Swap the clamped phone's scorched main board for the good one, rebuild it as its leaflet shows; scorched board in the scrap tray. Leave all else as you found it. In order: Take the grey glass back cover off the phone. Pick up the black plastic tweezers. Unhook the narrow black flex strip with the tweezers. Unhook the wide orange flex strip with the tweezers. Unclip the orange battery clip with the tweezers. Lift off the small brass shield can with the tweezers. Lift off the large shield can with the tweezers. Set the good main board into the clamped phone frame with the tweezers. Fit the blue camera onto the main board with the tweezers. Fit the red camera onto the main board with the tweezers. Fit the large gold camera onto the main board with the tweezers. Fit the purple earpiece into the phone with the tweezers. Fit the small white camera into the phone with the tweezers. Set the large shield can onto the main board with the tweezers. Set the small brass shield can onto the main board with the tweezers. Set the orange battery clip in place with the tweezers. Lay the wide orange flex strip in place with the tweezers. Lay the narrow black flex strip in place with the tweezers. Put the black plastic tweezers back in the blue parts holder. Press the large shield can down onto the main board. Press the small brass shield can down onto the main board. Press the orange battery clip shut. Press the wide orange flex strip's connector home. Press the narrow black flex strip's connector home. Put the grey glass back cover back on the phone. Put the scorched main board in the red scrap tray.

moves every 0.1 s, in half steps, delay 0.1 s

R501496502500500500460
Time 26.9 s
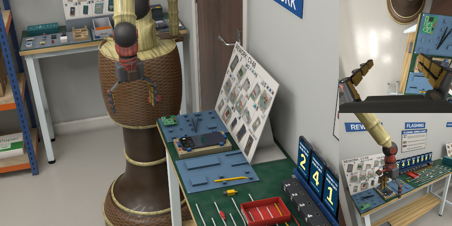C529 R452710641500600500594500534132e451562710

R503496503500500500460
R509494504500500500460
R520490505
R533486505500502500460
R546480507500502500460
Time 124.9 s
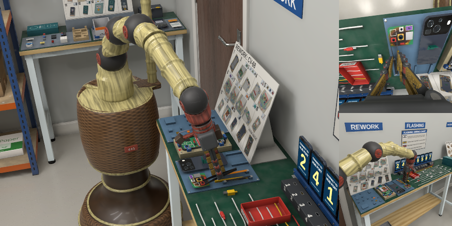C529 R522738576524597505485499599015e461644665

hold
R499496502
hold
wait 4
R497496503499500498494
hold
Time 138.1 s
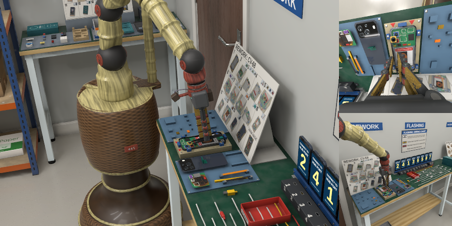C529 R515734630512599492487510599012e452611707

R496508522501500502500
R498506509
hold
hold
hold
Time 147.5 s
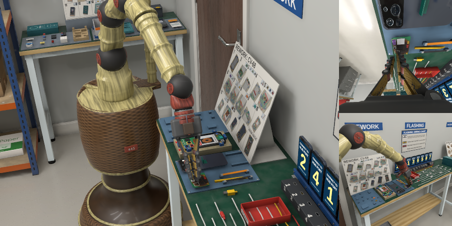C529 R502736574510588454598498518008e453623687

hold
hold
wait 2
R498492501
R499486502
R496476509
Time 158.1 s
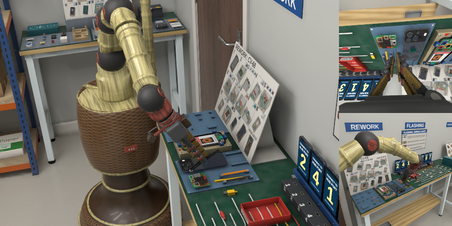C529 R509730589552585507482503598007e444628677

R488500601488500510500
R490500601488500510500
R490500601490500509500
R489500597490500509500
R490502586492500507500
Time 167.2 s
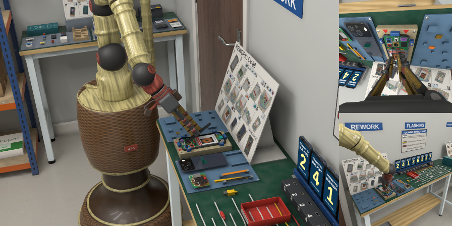C529 R505732634559580492485520597012e435611715

R496496499
hold
hold
R499496502
R499492502
R499488502
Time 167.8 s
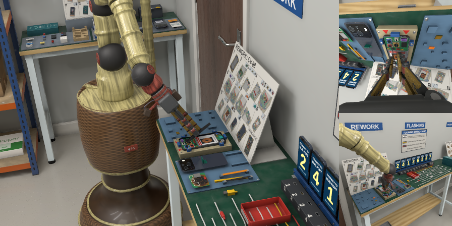C529 R505732634559580493485520597012e435611715

hold
hold
hold
R498496501
hold
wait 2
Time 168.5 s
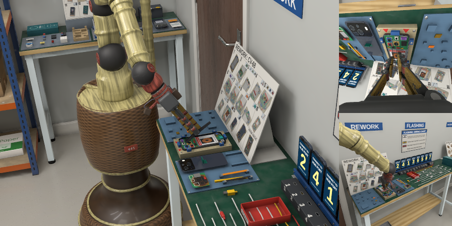C529 R505731634559580492485520597012e434610715

hold
R498492501
R498488501501500502500
R504488501500500508500
R511494503503500516500
R520498503502500522500
R523500501504500528500
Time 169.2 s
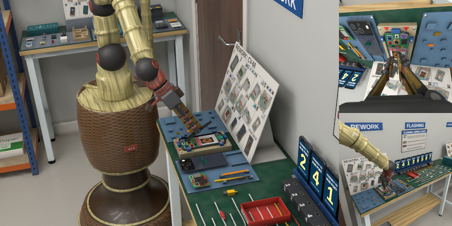C529 R507730634554584493484518597012e436609715

R525504501504500534500
R523510501505500538500
R521514502505500538500
R517516501505502538500
R511516501504502534500
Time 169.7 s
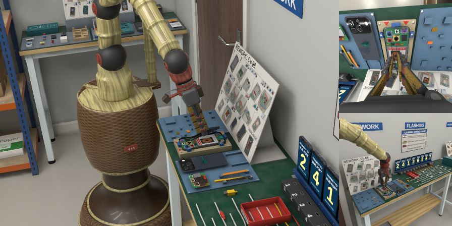C529 R514732634525597497479508597012e447609710

R504514501503500526500
R501512502502500520500
R499510502502500514500
R501508502502500508500
R498504501501500502508
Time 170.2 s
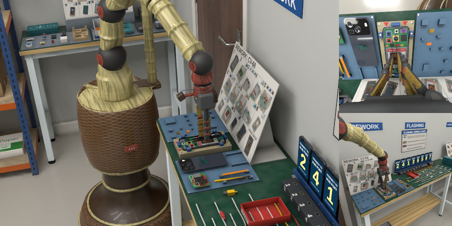C529 R516737634501600500479500598012e458614704

R498502501
hold
hold
hold
hold
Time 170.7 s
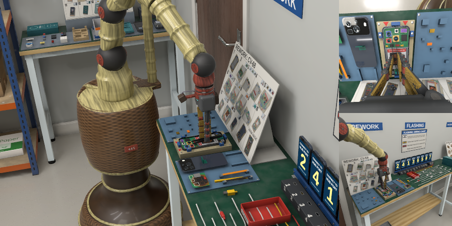C529 R516738634500600500479500598014e459614703

hold
hold
hold
R499496502500500500496
hold
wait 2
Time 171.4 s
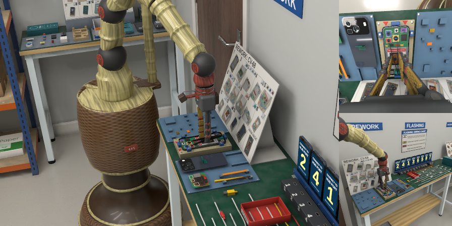C529 R516738634500600500479500598020e459615703

hold
hold
hold
hold
R498496501500500500504
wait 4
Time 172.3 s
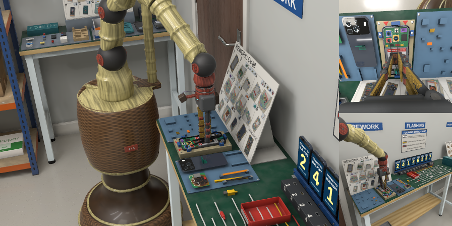C529 R516738634500600500479500598016e459615703

hold
R496498501499500498495
hold
hold
hold
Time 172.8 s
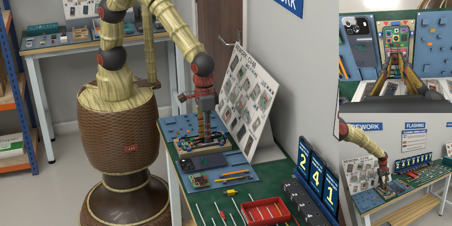C529 R516738634501600500479500598020e459614703

R499496502500500500504
hold
R498496501
hold
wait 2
R499496502500500500505
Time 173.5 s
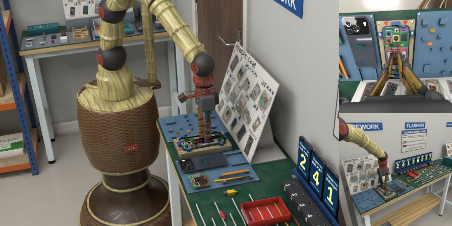C529 R516738634501600500479500598014e459614703

hold
hold
hold
hold
hold
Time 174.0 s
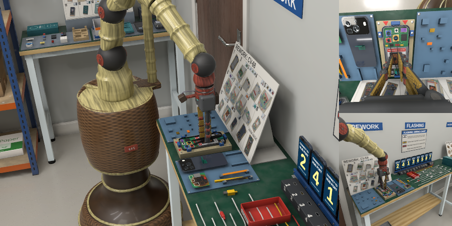C529 R516738634500600500479500598019e459614703

R496496501500500500496
hold
hold
hold
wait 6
R498492501
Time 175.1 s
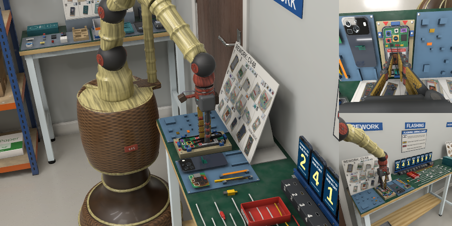C529 R516738634500600500479500598015e459614703

R499486498
R499482484499502498500
R502482464501504496500
R504488443501504496500
R507492425503504495500
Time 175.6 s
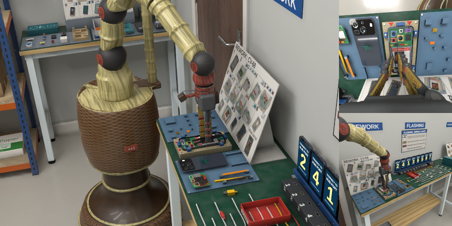C529 R517735628502600501481500598015e459615702

R510494412502504493500
R509492404502506491500
R507494402500506492500
R508494406500506492500
R509498418500504492500
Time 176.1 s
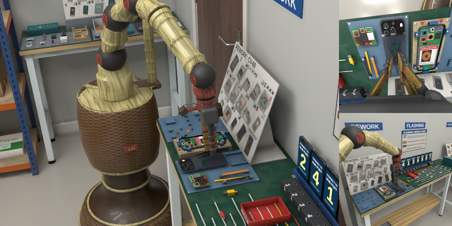C529 R520734603508600503485498599015e462625686

R507504431500504492500
R502512451498504494500
R501516466
R500514485499502496500
R499506496
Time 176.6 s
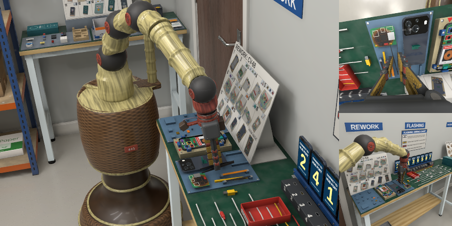C529 R521738588513599503488498599015e464635674

R496500501
hold
hold
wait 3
R496500501499498498500
R494504500501498496500
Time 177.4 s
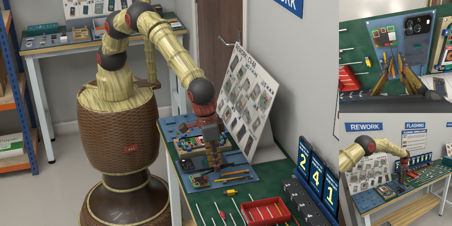C529 R521739588514599503489499599015e463636674

hold
hold
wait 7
R496496501
R494496502
R492496500
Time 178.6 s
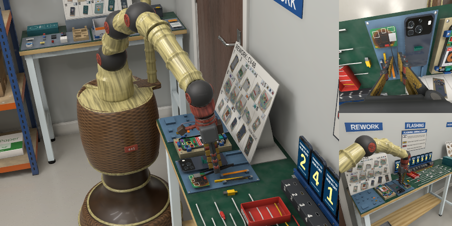C529 R521740588516599504488498599015e463636673

R492496500
R492496500
hold
hold
hold
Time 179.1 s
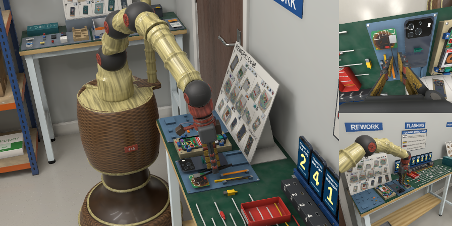C529 R520740588516599504488498599015e462636673

hold
hold
hold
R499496502499500498496
hold
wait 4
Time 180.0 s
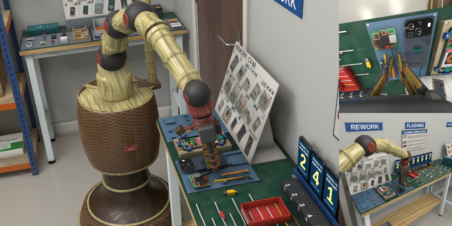C529 R520740588516599503488499599015e462636673

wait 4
R496494501
R497488503
R496476509
R495468520501500502500
R494468543
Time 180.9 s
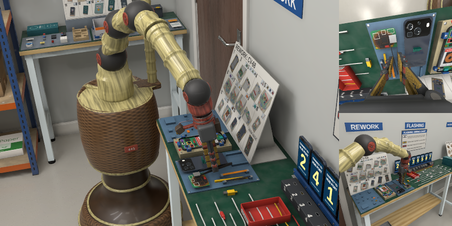C529 R519738588516599503488499599014e461635674

R492478565499500502500
R489486584499500504500
R488494595499500504500
R487498598499500504500
R488498600499500504500
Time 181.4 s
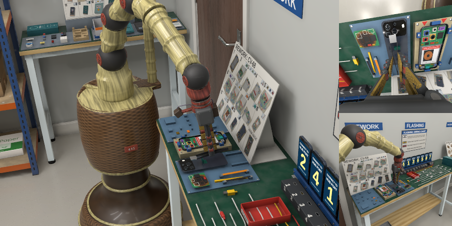C529 R518734606513599502488499599014e458622688

R489498597502500506500
R488498593502500506500
R489498583
R489500570501500502500
R493502554501500502500
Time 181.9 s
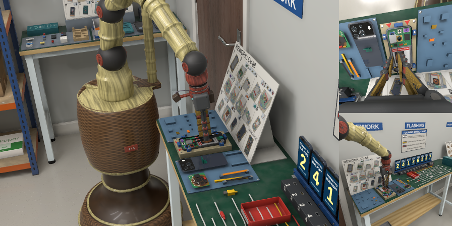C529 R515734632510600501488500599014e454612704

R495506539501500504500
R496506522
R496506509
R497502503
hold
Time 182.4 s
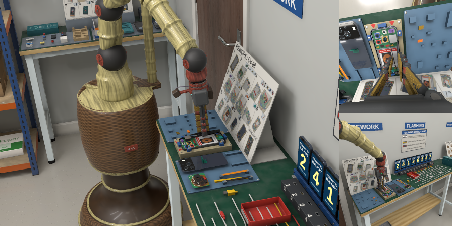C529 R514736640508600501488500599014e453610709

hold
hold
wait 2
R498500501
R498504501
R498504501
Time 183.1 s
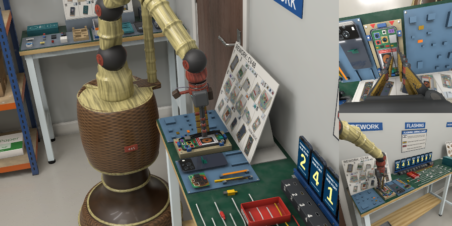C529 R514737640508600501488500599014e454611709

R498502501
hold
R497498503499500498506
hold
hold
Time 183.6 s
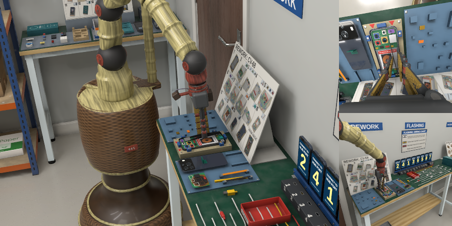C529 R514738640508600501488500599014e454611708

hold
R498496501
hold
hold
hold
R499498502498500509500
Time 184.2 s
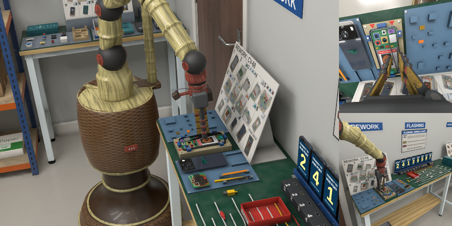C529 R514738640508600501488500599020e454611708

R501498502498500515495
R502498499497500511500
hold
hold
hold
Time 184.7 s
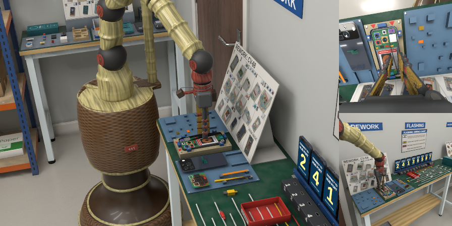C529 R515738640500600500488500599017e457612708

hold
hold
hold
hold
hold
R496492501
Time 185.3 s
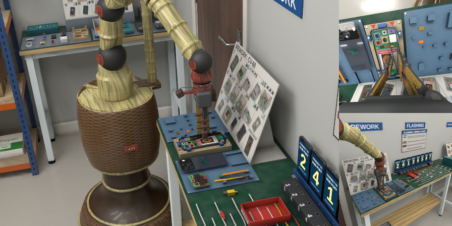C529 R514738640501600500488500599015e457612708

R496486501502500499496
R496482501501508498500
R496482499500516494496
R492484500500522492500
R490484501501528489500
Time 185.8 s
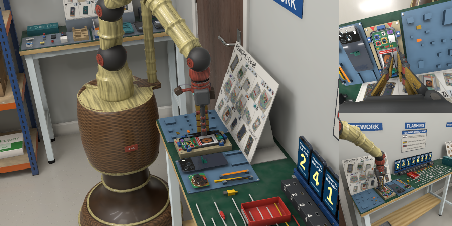C529 R514735640504600500496500600011e455611709

R487488504500534487500
R483490505500538485500
R481488506498538486500
R479488506496538487500
R477490507496540487500
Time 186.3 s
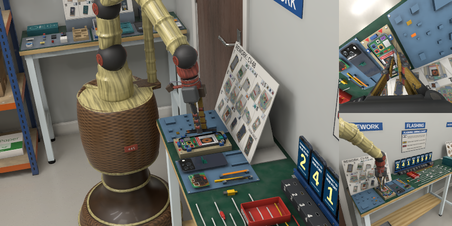C529 R510733641515599496529499596011e448607713

R478492509494540487500
R476492509494538487500
R474494512492538488500
R474494512490538488500
R475494514491538490500
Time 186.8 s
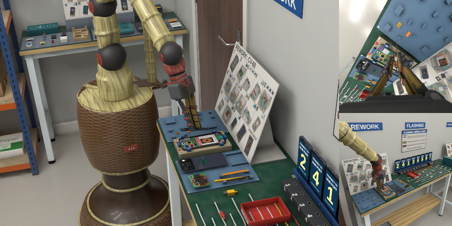C529 R504732643524596483562499579011e440603723

R473496514491538490500
R473498514491540490500
R472500517489540491500
R472502517488538493500
R474504518488538495500
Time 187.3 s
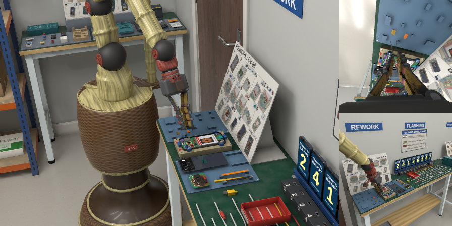C529 R497732647523591465586498552011e433601733

R477508515488538495500
R481508512488534495500
R484508509491530496500
R489506505491524496500
R492506502493516498500
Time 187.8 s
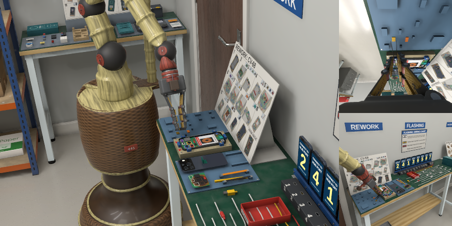C529 R492735650514586451597498523011e428607741

R494502502496510499500
R494500502
R496500501500502500500
hold
R498496501
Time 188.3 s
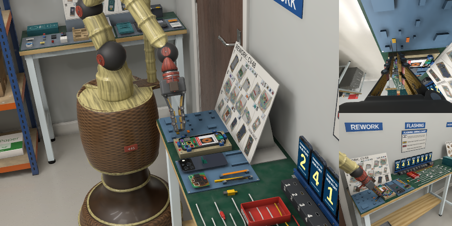C529 R492736650510584447599498517011e427611743

hold
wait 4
R498500501499500498500
R498502501
R498502501
R498502501
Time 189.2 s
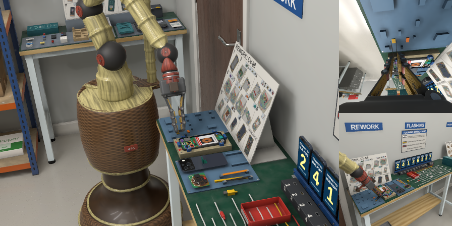C529 R492737650511584447599497517011e427611743

Re495510506
hold
R497496503
R497498503500500500496
R498498501
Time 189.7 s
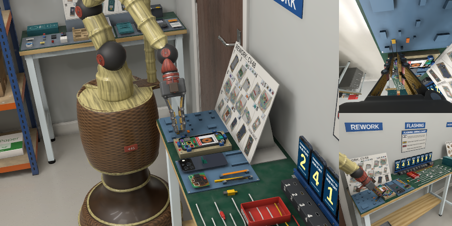C529 R492737650511584447599497517011e427612743

hold
hold
hold
hold
hold
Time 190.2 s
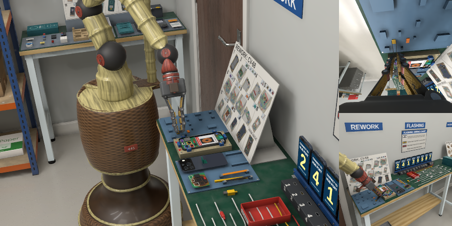C529 R492737650511584447599498517009e427612743

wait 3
R498492501
R498486501
R501472496
R505462488
R517462466
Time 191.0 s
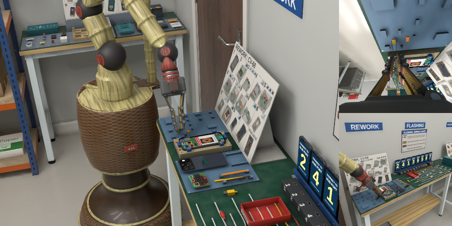C529 R492735650511584447599498517008e427611743

R529470443
R540480424
R544488414
R540492422498500499500
R533494434
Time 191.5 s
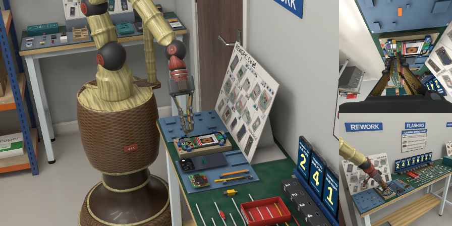C529 R501729633511585448599498517008e436609732

R523498451
R517502466
R509506481
R502504493
hold
